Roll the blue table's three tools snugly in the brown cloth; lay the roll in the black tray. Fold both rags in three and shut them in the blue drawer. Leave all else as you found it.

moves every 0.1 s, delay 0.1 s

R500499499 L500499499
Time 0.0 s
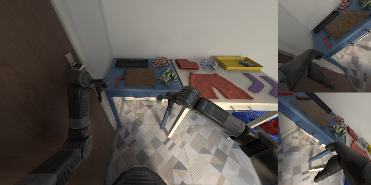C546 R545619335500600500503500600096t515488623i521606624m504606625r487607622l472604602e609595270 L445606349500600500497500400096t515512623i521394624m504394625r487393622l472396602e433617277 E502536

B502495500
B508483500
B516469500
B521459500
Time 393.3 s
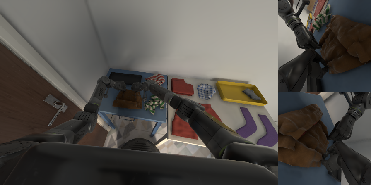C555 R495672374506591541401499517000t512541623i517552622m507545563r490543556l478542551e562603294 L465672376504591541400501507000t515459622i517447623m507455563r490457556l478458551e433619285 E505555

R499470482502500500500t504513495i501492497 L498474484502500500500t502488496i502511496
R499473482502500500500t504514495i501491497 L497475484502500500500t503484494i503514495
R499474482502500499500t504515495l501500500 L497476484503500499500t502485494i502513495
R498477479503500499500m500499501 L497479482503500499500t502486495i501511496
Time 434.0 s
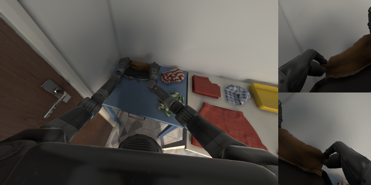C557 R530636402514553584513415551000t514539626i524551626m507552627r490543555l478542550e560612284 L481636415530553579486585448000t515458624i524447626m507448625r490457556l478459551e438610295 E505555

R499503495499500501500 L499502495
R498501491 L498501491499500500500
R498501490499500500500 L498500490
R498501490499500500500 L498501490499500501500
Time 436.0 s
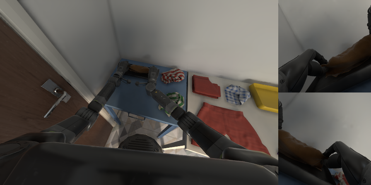C557 R527639393512560579516420558000t514539626i524551626m507552627r490543555l478542550e563617277 L478639406529560575485580442000t515458624i524447626m507448625r490457556l478459551e433618285 E505555

R498499492496500501500 L499499492496500501500
R499499492497500501500 L499499492496500501500
L499499494
R500499497499500500500
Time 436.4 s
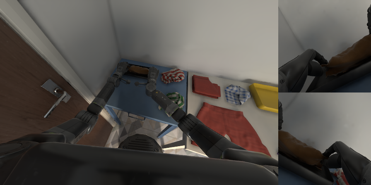C557 R526639390511564576516423562000t514539626i524551626m507552627r490543555l478542550e564618275 L477640403528564571484576438000t515458624i524447626m507448625r490457556l478459551e433620282 E505555

hold
hold
hold
hold
R500499499
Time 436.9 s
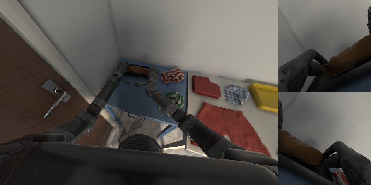C557 R526639390512564576516424563000t514539626i524551626m507552627r490543555l478542550e564619275 L477640403528564571484576438000t515458624i524447626m507448625r490457556l478459551e433620281 E505555

R500501498500500501500 L501500499
R500502498499500501500 L500501499499501501500
R500502498 L500501498
R500501498499500500500 L499501499498500501500
R500502498499500501500
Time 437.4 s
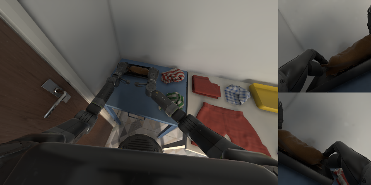C557 R526640389511565575517424563000t514539626i524551626m507552627r490543555l478542550e564619275 L477640403528565570482576437000t515458624i524447626m507448625r490457556l478459551e432620282 E505555

R500502497498500501500 L500501498
R500501497 L500500496499500500500
R500499496499500500500 L499500495
R500499496499500500500 L499499495499500500500
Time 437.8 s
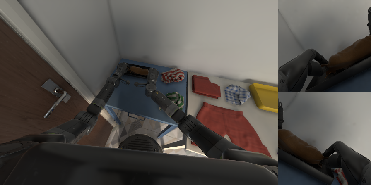C557 R525641389510567574518426565000t514539626i524551626m507552627r490543555l478542550e564619274 L477641402528567569483574435000t515458624i524447626m507448625r490457556l478459551e433620281 E505555

L499500495498500501500
R499499497499500501500 L500499495
R499499496 L500498495
R499499496499500500500 L499499495499500500500
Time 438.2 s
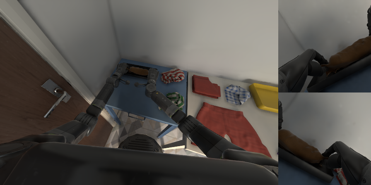C557 R525642388510568573518427566000t514539626i524551626m507552627r490543555l478542550e564619274 L476641401527568568482573434000t515458624i524447626m507448625r490457556l478459551e433621279 E505555

R500500497499500500500 L499499496
hold
R501499498
hold
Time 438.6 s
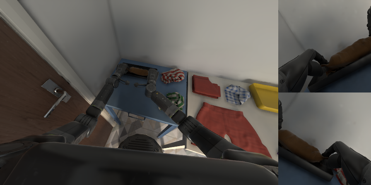C557 R525642387510569572518428567000t514539626i524551626m507552627r490543555l478542550e564620273 L476642400527569567482572433000t515458624i524447626m507448625r490457556l478459551e432622278 E505555

hold
hold
hold
hold
R500499500498500501500 L501499499498500501500
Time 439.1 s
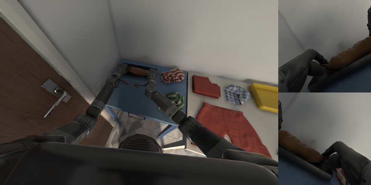C557 R525642387510569572518428567000t514539626i524551626m507552627r490543555l478542550e564620273 L476642400527569567482572433000t515458624i524447626m507448625r490457556l478459551e432622278 E505555

R501499501496500501500 L501499500496500501500
R501499501494500501500 L501499501494500502500
R501499501493500501500 L501499501494500502500
R501499501493500502500 L501499501493500502500
